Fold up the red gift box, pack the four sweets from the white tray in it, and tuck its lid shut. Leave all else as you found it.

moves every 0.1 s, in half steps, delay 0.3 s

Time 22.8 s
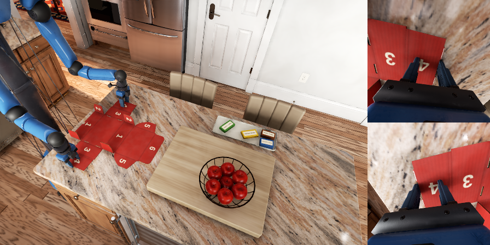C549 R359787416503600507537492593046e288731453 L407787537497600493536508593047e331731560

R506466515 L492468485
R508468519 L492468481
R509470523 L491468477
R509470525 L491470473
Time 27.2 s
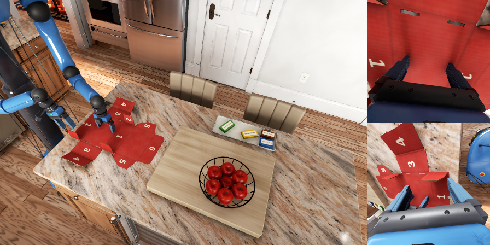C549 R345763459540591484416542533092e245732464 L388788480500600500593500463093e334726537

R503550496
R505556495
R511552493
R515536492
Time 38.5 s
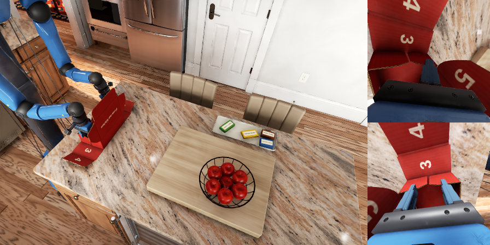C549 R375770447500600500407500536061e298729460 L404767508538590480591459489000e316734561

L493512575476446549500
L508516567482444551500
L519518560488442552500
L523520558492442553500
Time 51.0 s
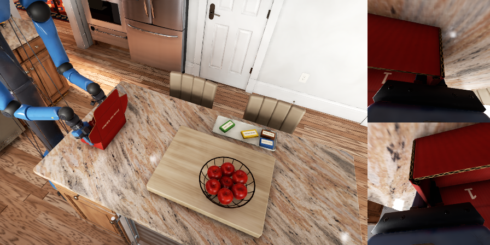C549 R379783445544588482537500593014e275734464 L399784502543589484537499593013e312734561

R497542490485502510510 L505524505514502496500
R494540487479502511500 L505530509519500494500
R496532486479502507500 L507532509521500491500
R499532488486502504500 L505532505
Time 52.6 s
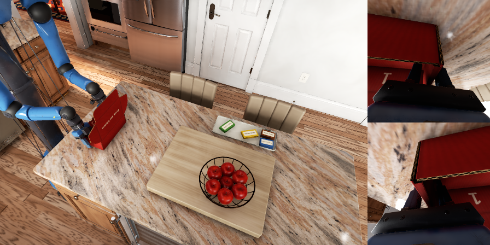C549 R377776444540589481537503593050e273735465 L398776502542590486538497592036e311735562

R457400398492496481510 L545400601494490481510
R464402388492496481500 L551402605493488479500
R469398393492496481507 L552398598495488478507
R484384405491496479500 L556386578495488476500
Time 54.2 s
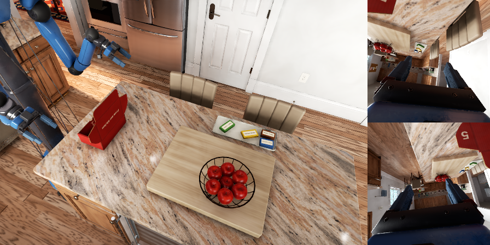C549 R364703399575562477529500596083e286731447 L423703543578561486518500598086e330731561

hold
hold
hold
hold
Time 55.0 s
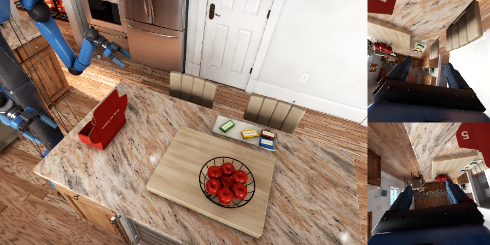C549 R364704399575562477529500596083e286731447 L423704543578562486518500598086e330731561

hold
hold
B500501500
B500505500
L500500500 B499511500
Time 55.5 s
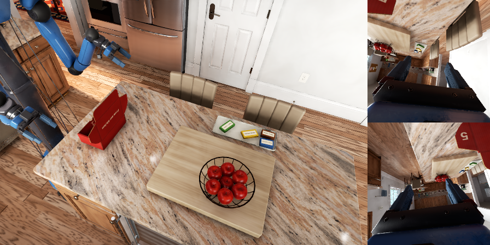C549 R364704400575562477529500596083e285731447 L423704543578562486518500598086e330731561

B498517500
B498523500
B498529500
B497534500
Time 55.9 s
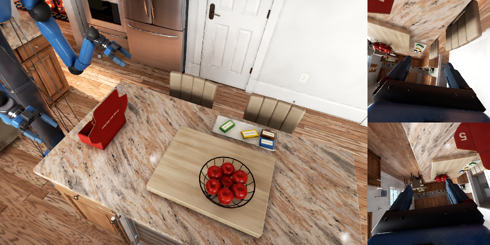C549 R365704403575562477529500596083e287731451 L424703546578562486518500598086e331731565

B497538500
B497542500
B496546499
B496549499
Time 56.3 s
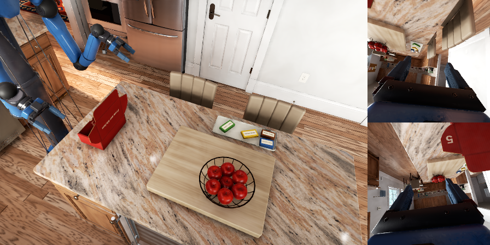C549 R370704418575562477529500596083e291731465 L428704561578562486518500598086e336731579

B496552500
B495555500
B495556500
B495556500
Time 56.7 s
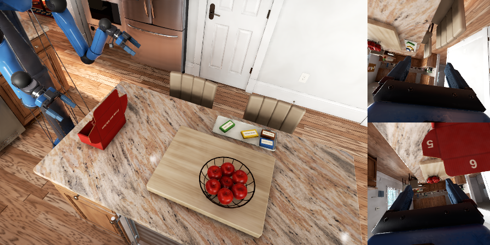C549 R376704438575562477530500596083e297731486 L434704581578562486518500598086e342731600

B495557500
R500500498 B495557500
B496555500
B496554500
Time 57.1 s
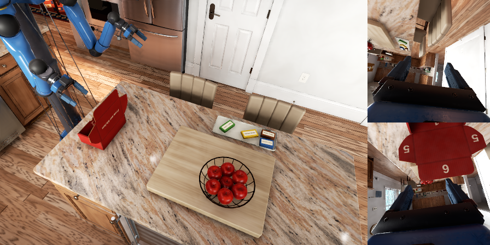C549 R384704466575562477530500596083e305731510 L443704609578562486518500598086e349731624

B496552500
B496549500
B496545499
B496541499
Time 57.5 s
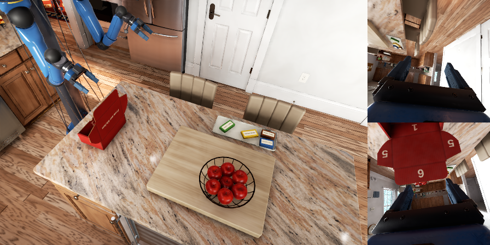C549 R391703489575562477530500596083e312731534 L450704632578562486518500598086e357731647

B497537500
B498533500
B498527500
B498521500
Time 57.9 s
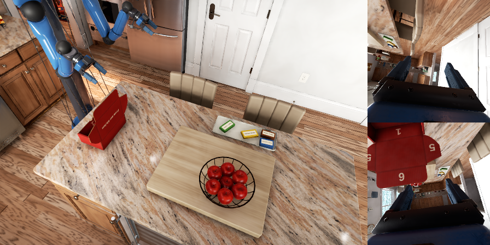C549 R396703504575562477530500595083e317731552 L455704647578562486518500598086e362731665

B498516500
B499511500
hold
B500502499
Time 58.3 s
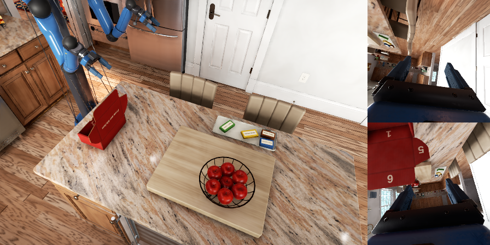C549 R399703514575562476530500595083e320731561 L458704657577562486518500598086e365731675

B500504495
B500509491
B500513488
B500517485
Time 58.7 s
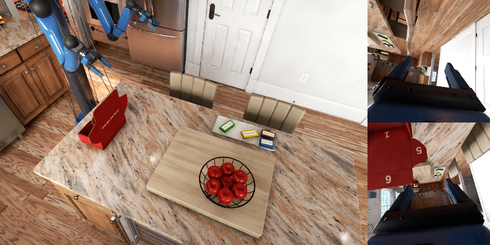C549 R398704514575562476531500595083e320731563 L458703657577562485519500598086e366731676

B500520481
B500524477
B501527474
B501530471
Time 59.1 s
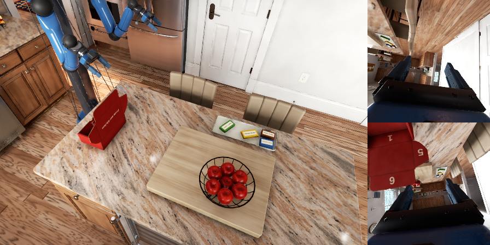C549 R395703517574562473535500594083e320731569 L462704657577562482523500597086e370731680

B501533468
B501536464
B501539461
B501542459
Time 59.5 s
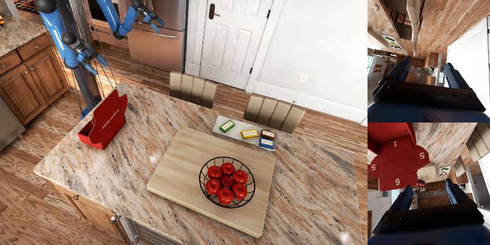C549 R389704522571562465544500590083e319731580 L469704654574562474533500594086e379731686

B501545457
B502548454
B502550451
B502552449
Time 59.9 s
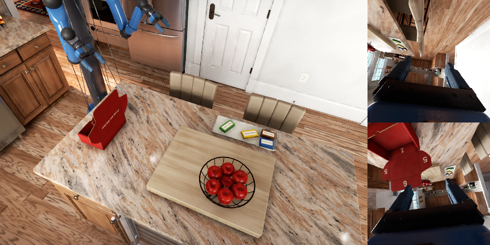C549 R381703529565562456556500583083e319731595 L478704650570561464545500589086e392731693

B502553448
B502555446
B503557444
B503559443
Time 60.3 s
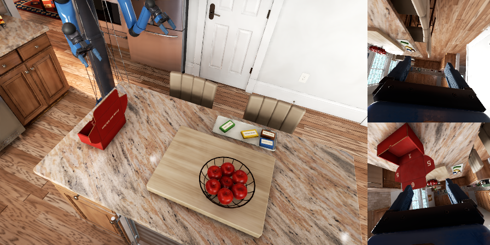C549 R373703540558562446568500573083e322731614 L488704643564562454559500581086e410731699

B503560442
B502561441
B503561440
B503562440
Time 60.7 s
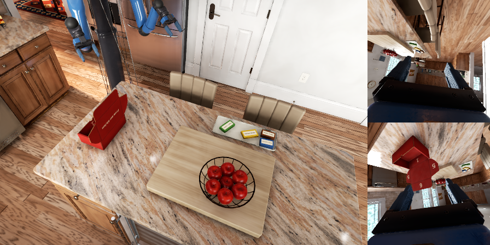C549 R366703551549562438579500562083e329731635 L496704635556561444571500571086e431731702

B503562440
B503562439
B503561439
B503561440
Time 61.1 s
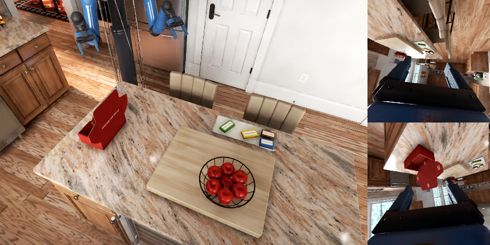C549 R362703565536562430589500546083e341731655 L505704624544561435583500556086e453731702

B503561441
B503560441
B503559442
B502557444
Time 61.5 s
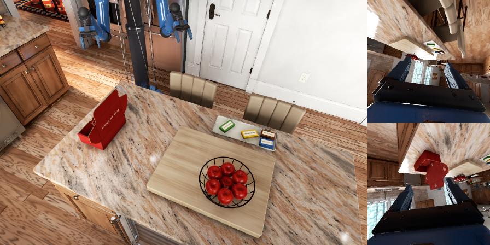C549 R359703580522562425596500529083e355731672 L511704611531561428592500540086e475731698

B502556445
B502554447
B502553449
B502551451
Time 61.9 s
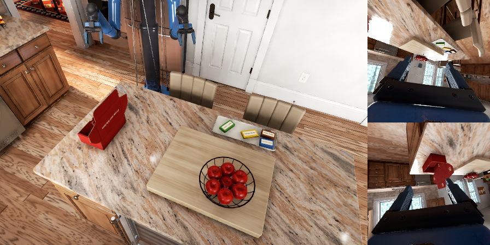C549 R360703596507562422600500509083e372731686 L515704597517562423598500521086e494731690

B502548453
B502545455
B501543458
B501540461
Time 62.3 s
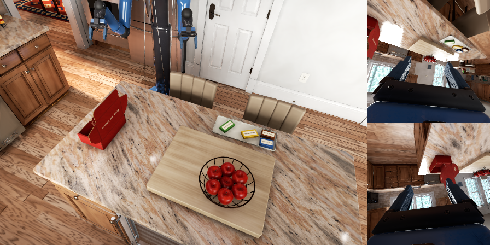C549 R363703607497562421600500496083e388731695 L516704587506562421600500508086e510731681

B501537464
B501534467
B500531470
B500528473
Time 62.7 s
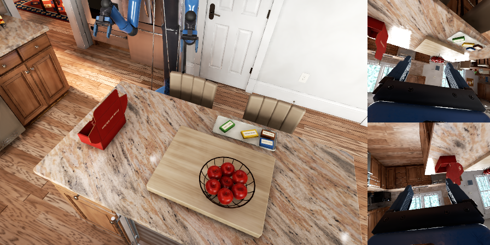C549 R366703617486562423598500482083e402731700 L516704576495562421600500494086e521731671

B500525476
B500521479
B500517483
B500513487
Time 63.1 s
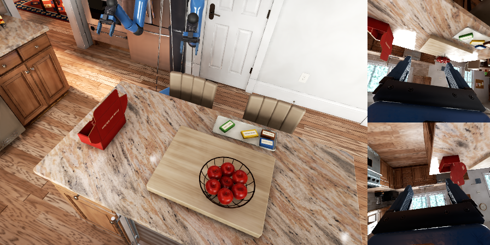C549 R369703622480562424597500475083e413731703 L515704571490562422599500487086e528731664

B500510490
B500506494
B500503497
B500503500
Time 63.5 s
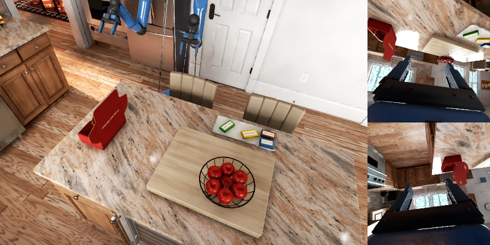C549 R371703626477562425596500471083e418731704 L514704568486562422598500483086e531731660

B501507500
B501513500
B502519500
B502524501
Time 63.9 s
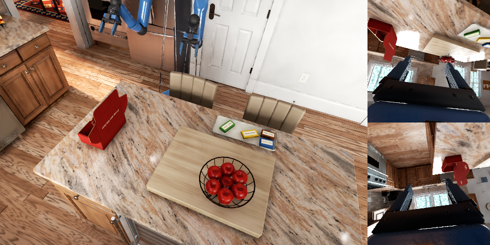C549 R371704626477562425596500470083e419731704 L514703567486561422598500482086e533731659

B503529501
B503533500
B504538500
B504542500
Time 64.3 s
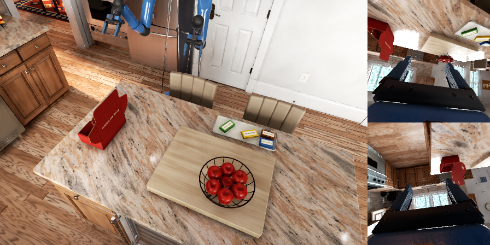C549 R382704620477562425596500471083e428731699 L526704561486562422598500482086e542731655

B504546501
B505549501
B505553501
B506556500
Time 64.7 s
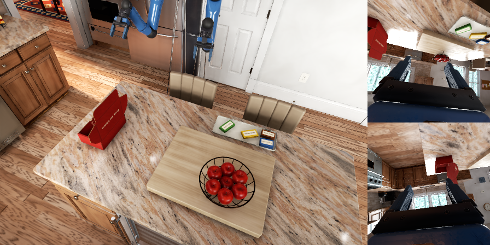C549 R397704612477562425596500471083e445731691 L540704554486562422598500482086e559731646

B506559500
B506560501
B506563501
B506564500
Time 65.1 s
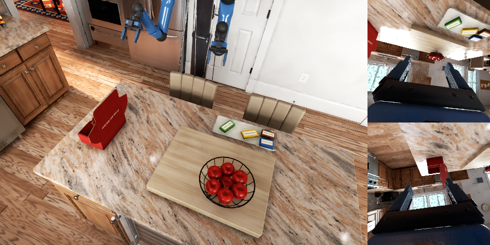C549 R420704600477562425596500471083e467731679 L563704542486562422598500482086e581731635

B506564500
B506565501
B506565501
B506565501
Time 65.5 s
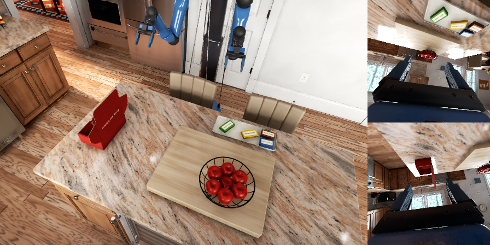C549 R445704587477562425596500471083e492731666 L589704529486562422598500483086e606731622

B506563501
B506562501
B506560500
B506558500
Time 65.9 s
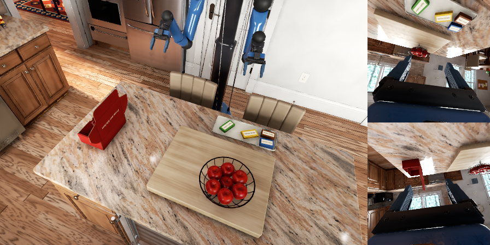C549 R472703574477562425596500471083e518731653 L616704516487562422599500483086e633731609

B505555501
B505552501
B505549501
B504545500
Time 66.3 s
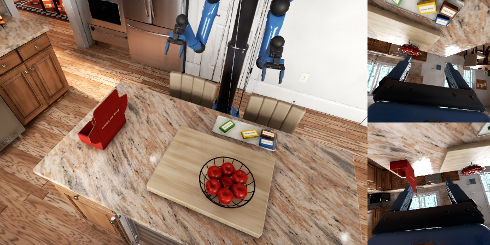C549 R495703562477562425596500471083e542731641 L639704504487562422599500483086e656731597

B504540500
B503536500
B503532501
B503527501
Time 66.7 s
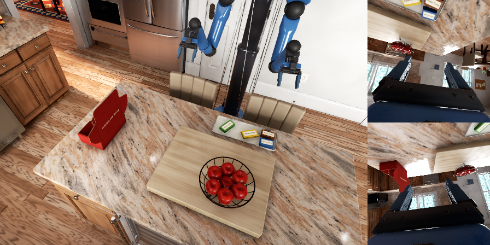C549 R516703551477562425596500471083e560731632 L660704494487562422599500483086e674731588

B502521500
B501516500
B501512500
B501506500
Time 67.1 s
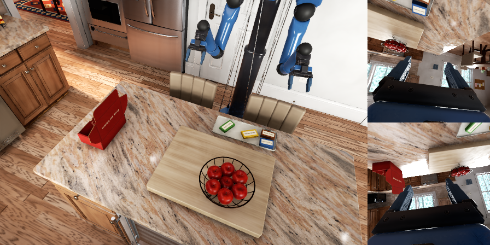C549 R525703546478562425596500472083e571731626 L669704490487562422599500483086e685731583

hold
hold
R507512493502504498500 L492510497504500500500
R522526479505508495500 L487524490508500499500
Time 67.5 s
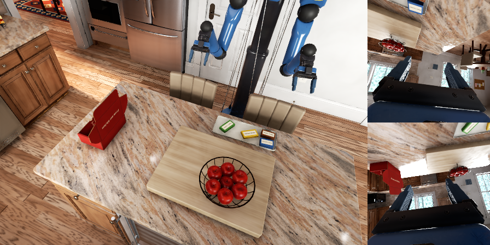C549 R528703545478562425596500472083e574731624 L672704488487562422599500483086e688731581

R540542463511510495500 L484540482512502497500
R552556451515514492496 L479554474514502496503
R563570440517520490500 L470568467518502498500
R568580433519522488493 L461578464524504495500
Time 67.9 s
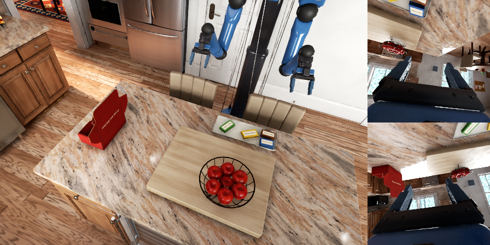C549 R532709541476566429594499467083e577731624 L669709487487566426598499483086e687731580

R572584433518522486500 L457586465526504495500
R572584433520522485500 L455588463526504495500
R572582433521522487500 L455590463526504495500
R572582431519522488495 L457590461526502495504
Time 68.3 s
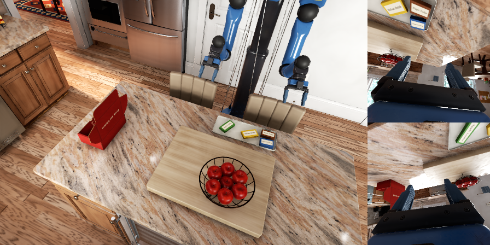C549 R547726527472577443587496451076e584731619 L661726479488578438598499481089e685730576

R574584430518522486500 L457590461526504495500
R574584430520522485497 L457588461526504495500
R572582431520520485500 L459588465522502497500
R571582435516520486500 L462584466518502498500
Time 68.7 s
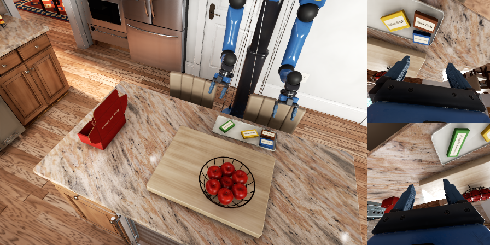C549 R563745511471588461577497436071e588727606 L651746470491589455598499478093e680725566

R560578444511514491500 L471574473510502499500
R547570456505508495500 L477560481504502500500
R533554470501502496500 L484544488
R520536481 L491528493
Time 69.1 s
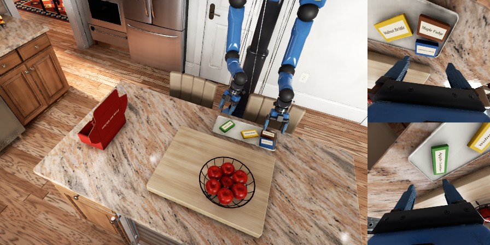C549 R578764497474594477567500425068e593717590 L643765463492595468597500476093e675719556

R509518493 L496514499
hold
R500500500500500500500
L500498500
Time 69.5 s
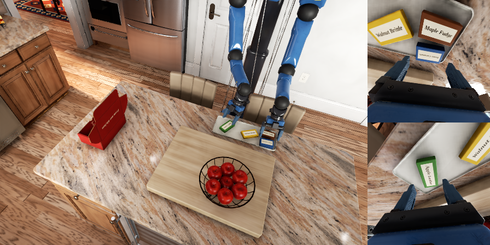C549 R583773492475595479566500425068e595713585 L641773460492595469597500476093e673717554

R500498500
hold
hold
R498512498 L498512496
R498526496 L497526490
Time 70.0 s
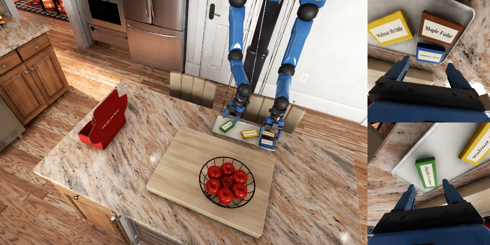C549 R583773492475595479566500425068e595713585 L641773461492595469597500476093e673717554

R498534496 L497534490
R498538496500500500485 L497538490500500500490
R500534496 L497536494
R500526498 L500528498
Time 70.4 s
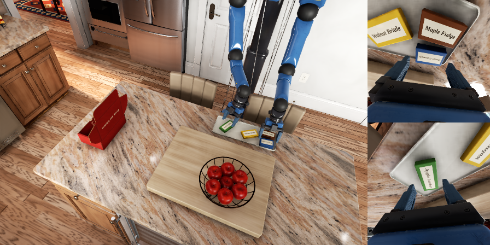C549 R583778492475595479566500425068e594712583 L640778459492595469597500476093e673715552

R500514502 L500514502
hold
hold
L500498500
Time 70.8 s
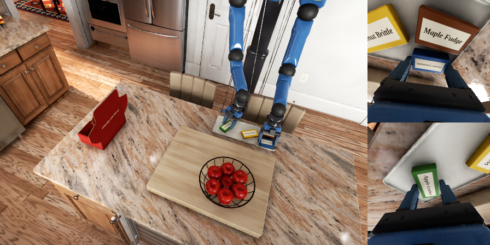C549 R583784491475595479566500425053e594711582 L640784458492595469597500476083e672714550

hold
hold
hold
L500500500500500500497
hold
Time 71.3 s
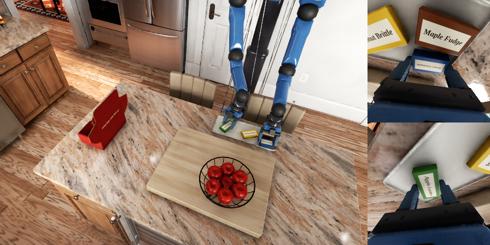C549 R583784491475595479566500425053e594711582 L640784458492595469597500476083e672714550

L500498502
R500500500 L500498502500500500497
hold
hold
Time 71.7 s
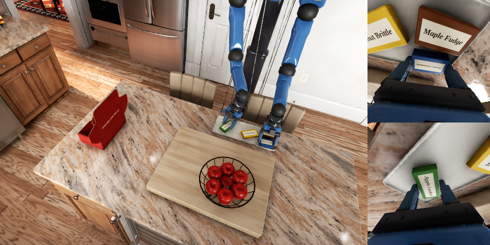C549 R583784491475595479566500425053e594711582 L640784458492595469597500476080e672714550

hold
hold
R500498500500500500497
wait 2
R500500502498500500497
L500488500
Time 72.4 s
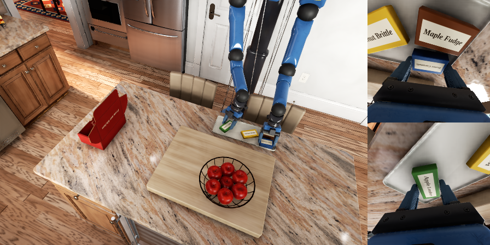C549 R583784491475595479566500425050e594710582 L640784458492595469597500476078e672714550

R500500502500500500500 L500466500
L503448506498500500500
L506438517
R500490500 L515442542498502500500
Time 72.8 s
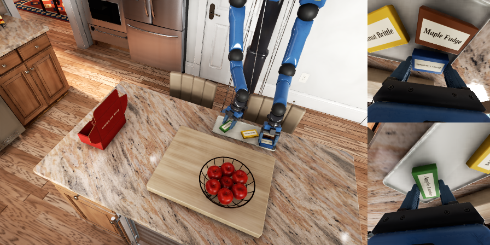C549 R583784491475595478566500425049e594711582 L640779458492595468597500476078e672714551

R500472500 L527452573496504500500
R499456504 L538462598496506502500
R498444514500498500500 L546462615496508502500
R490442531498494500500 L547460623494508501500
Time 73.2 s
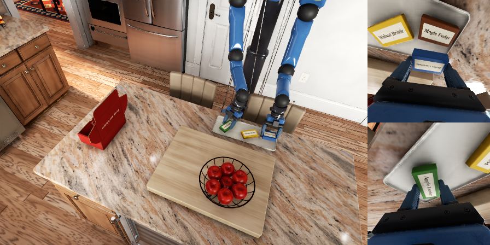C549 R583780491476595478566500425049e594711583 L644767470491594466596500474078e676722562

R475452559496488502500 L547460621494506501500
R462462587496482502500 L545462619496506502500
R455466606496478502500 L542466612496506502500
R452468617496476502500 L539470600496506500500
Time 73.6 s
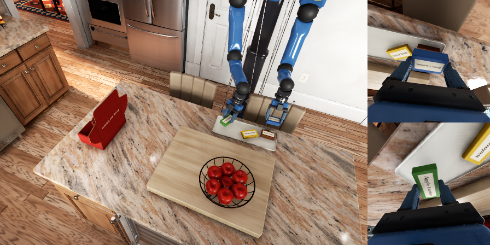C549 R579769501476594475571499430049e593719592 L655759496488592463595500469078e686732586

R450468619497476504500 L529476575496506500500
R450468617497476504500 L518484548
R452468615499476504500 L509494521
R452470615499476504500
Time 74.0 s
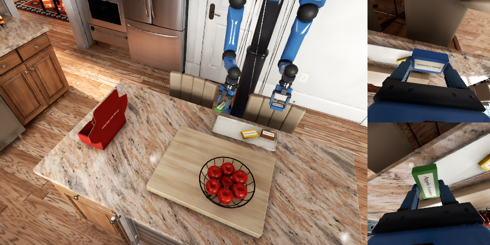C549 R569761526480592468583499444049e590731617 L662752515485590460593500464078e693735606

R455472606496478502500
R461476591496482502500 L500500500
R470482568498486502500
R481488545500492502500
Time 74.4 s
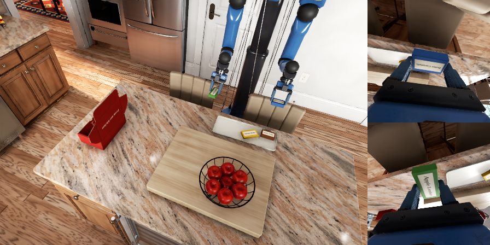C549 R560755548483591463590499457049e591735639 L662752517485591460593500464078e694735608

R492494519
hold
hold
hold
